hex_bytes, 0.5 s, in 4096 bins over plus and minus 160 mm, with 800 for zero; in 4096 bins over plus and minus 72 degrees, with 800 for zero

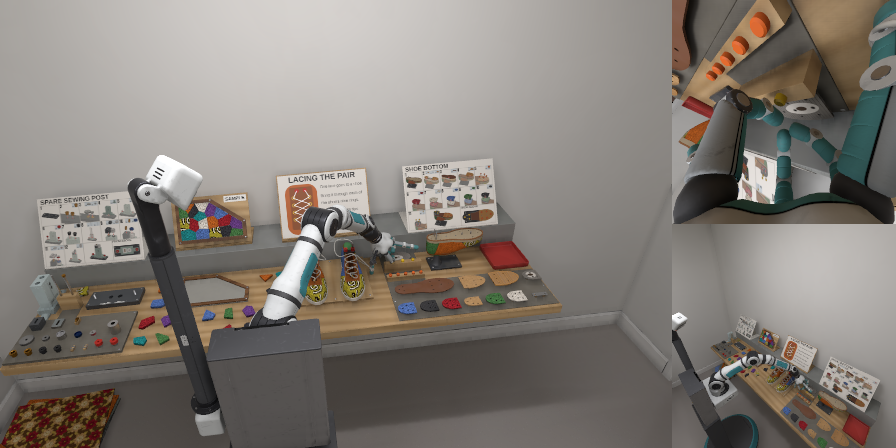R 192 1129 1544, 50 82 28, -17 -22 96, 13, tips 0 -15 133, 112 -38 129, 8 12 133, -9 12 133, -112 -37 129. Base. Camera 1203, -3 53 85, 100 5 0

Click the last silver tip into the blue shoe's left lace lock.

7C28B9713800800800EA880080080080D80E7FC800800800800800800800800800800800800
